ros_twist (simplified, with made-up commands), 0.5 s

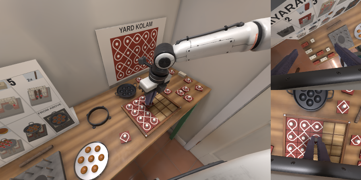R 445 -178 43, 13 4 -99, 33 -94 0, 10. L 275 430 238, 0 0 -100, 0 -100 0, 128. Base. Head -16 45. Camera 148 -22 450, 68 -19 -71, -27 -96 0

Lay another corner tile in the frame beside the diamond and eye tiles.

right_twist: {linear: {x: -0.001, y: 0.000, z: -0.019}, angular: {x: 0.00, y: 0.00, z: 0.00}}
right_gripper: {position: 0.000}
left_twist: {linear: {x: 0.000, y: 0.000, z: 0.000}, angular: {x: 0.00, y: 0.00, z: 0.00}}
left_gripper: {position: 0.128}
cmd_vel: {linear: {x: 0.000, y: 0.000}, angular: {z: 0.000}}
head: {pan: 0.00, tilt: 0.00}
